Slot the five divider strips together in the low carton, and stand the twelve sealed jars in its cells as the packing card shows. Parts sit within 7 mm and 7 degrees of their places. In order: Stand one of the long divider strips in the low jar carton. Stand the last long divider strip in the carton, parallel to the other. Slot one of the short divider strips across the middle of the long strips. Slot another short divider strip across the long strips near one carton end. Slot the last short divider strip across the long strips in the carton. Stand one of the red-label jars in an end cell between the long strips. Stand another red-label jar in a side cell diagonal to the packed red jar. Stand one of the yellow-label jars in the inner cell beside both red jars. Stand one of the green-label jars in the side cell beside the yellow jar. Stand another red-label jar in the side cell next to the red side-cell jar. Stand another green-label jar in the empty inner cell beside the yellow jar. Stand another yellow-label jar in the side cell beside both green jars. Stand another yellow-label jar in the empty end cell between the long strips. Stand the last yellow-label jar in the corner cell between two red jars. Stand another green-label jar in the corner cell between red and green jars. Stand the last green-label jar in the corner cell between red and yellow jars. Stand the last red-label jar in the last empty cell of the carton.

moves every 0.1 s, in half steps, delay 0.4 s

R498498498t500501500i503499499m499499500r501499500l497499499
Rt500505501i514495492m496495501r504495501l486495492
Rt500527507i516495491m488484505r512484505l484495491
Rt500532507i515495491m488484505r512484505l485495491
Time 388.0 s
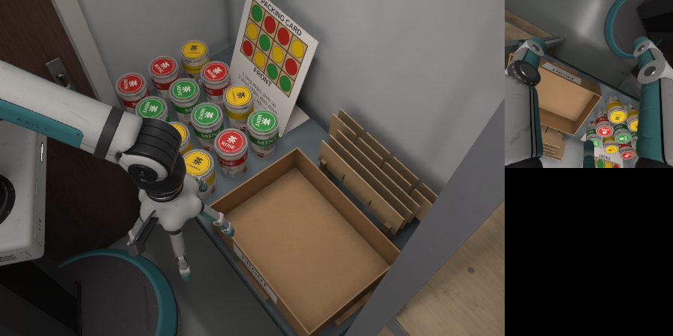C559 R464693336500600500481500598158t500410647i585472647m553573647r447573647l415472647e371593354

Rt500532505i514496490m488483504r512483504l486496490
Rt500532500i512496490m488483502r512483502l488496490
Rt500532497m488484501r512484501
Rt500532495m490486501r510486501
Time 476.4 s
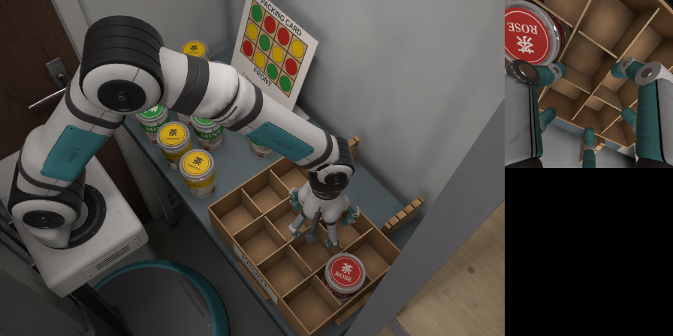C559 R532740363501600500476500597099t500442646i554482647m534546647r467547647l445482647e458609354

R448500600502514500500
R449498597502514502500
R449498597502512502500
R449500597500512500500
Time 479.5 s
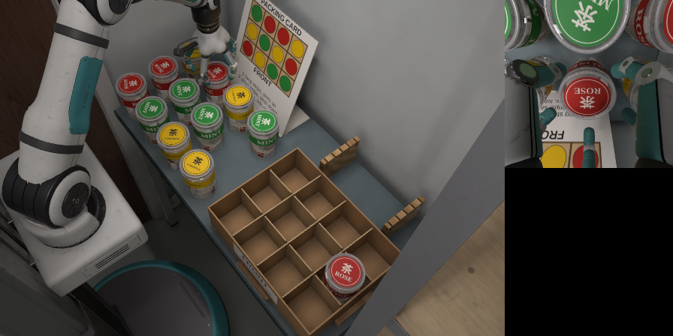C559 R470747485500600500529500596099t500442646i555482647m534546647r467547647l445482647e435622410

R501508496t500504500i497501500m498497500r502497500l503501500
R503518495t500505500i495502500m497496500r503496500l505502500
R504522497t500505500r503496500
R502516498t500505500i495501500m497496500r503496500l505502500
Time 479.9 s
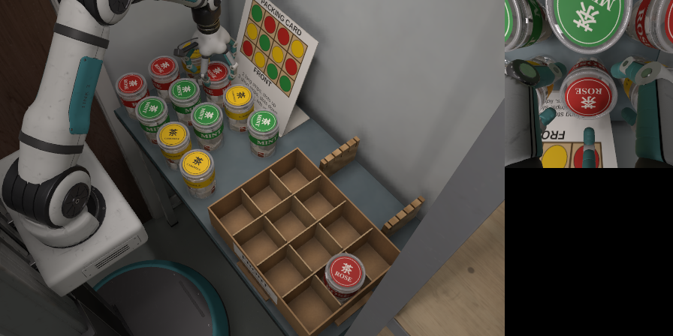C559 R470747484500600500529500596099t500442646i555482647m534546647r467547647l445482647e435622410

R499508496t500505500i495501500m497496500r503496500l505502500
Rt500505500i495501500m497496500r503496500l505501500
R500484498t500499500i495502500m500499500r500499500l505501500
R500466498t500502500m497496499r502496499l504501499
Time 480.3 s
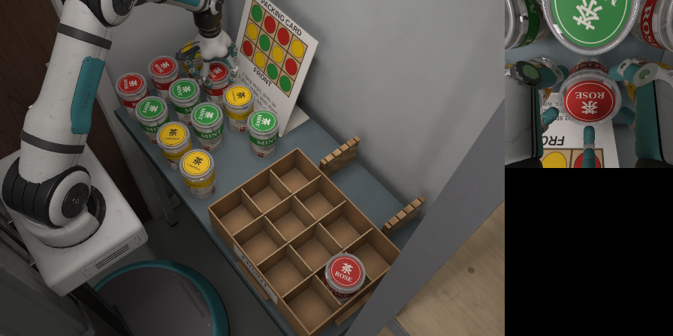C559 R471751484500600500529500596090t500447646i550484647m531543647r469543647l449484647e436624411

R500438498t500507499i490503498m493491498r506491498l509503498
R499418496t500512497i485505496m490486496r510486496l515505496
R499404496t500512498i484505496m490486496r510487497l516506496
R499402496
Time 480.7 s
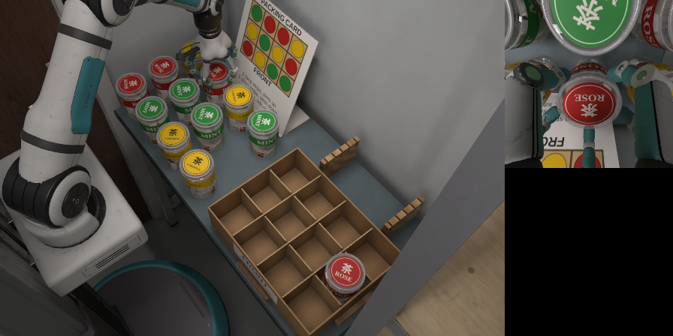C559 R471750484500600500529500596086t500449646i548484647m530542647r470542647l452484647e436624412

R500404498r510487497
R501410496
R509428484
R520448466
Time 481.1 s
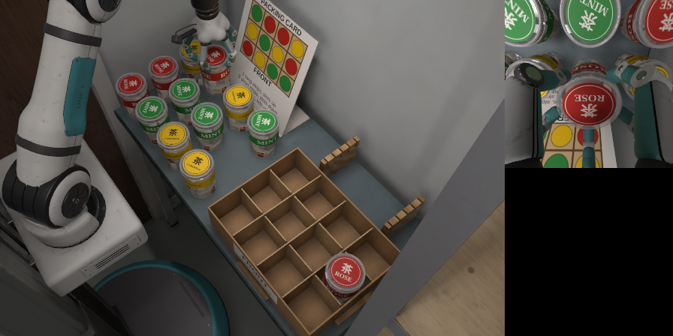C559 R471732484501600500529500596083t500451646i547485646m529540646r471540646l453485646e433617406

R536472442
R548486423
R556494412
R560496409
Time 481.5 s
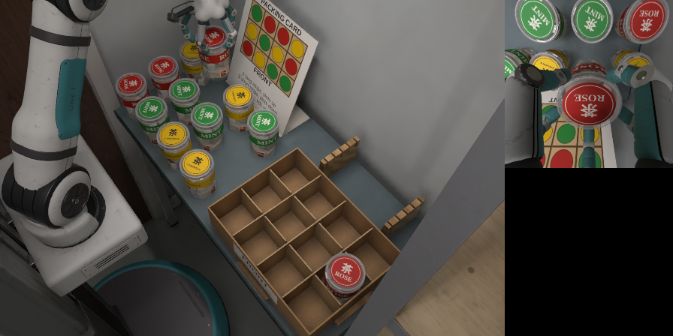C559 R472716482501600500529500596083t500451646i547485646m529540646r471540646l453485646e430611399

R560498409
R560500407498502500500
R560498407
R560498407
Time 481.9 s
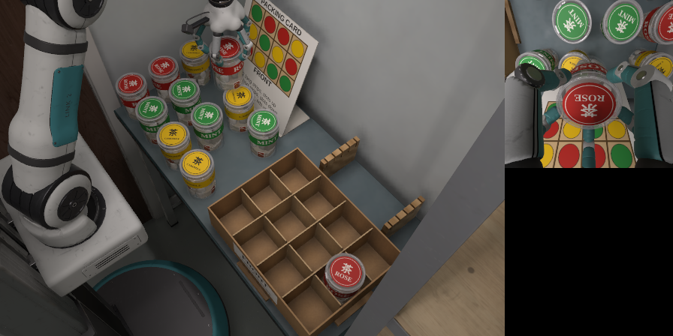C559 R483713466500600500529500596083t500451646i547485646m529540646r471540646l453485646e432606390

R560498407
R560500407
R560498409
R560498407
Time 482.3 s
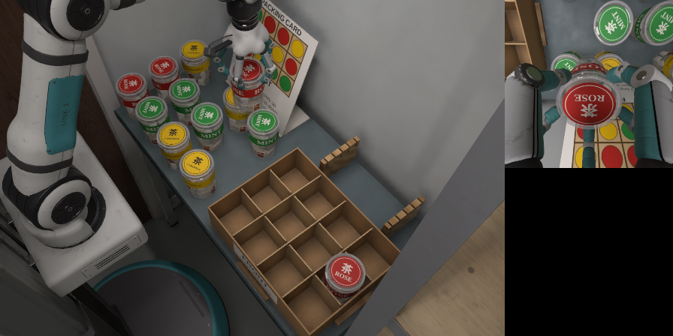C559 R496713447500600500530500595083t500451646i547485646m529540646r471540646l453485646e435603382

R560498407
R560500407
R560500407m491486497r511488497l515506497
R560498407
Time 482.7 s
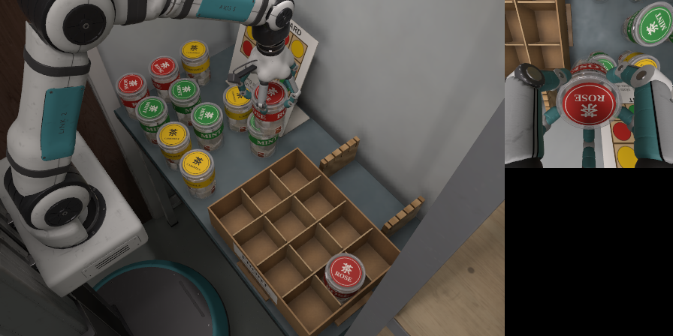C559 R510714428500600500530500595083t500451646i547485646m529540646r471540646l453485646e438602375

R558498409
R558498409
R560500409
R560500407
